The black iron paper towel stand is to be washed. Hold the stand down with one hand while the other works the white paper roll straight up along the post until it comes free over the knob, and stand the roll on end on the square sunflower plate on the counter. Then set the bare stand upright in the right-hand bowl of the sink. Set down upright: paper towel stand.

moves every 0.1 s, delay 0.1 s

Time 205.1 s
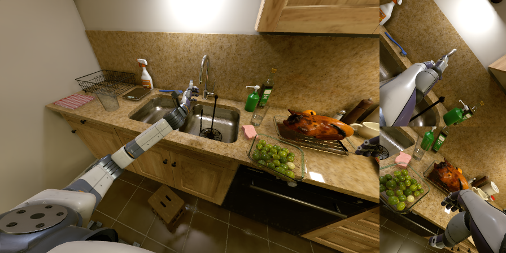C540 R625576297500600500536500593074t515502625i521591626m504591626r488592622l472593608e630527192 L518571399591494541541506409000t564404580i523420605m505416611r487421605l468432591e422608314 E520540

done
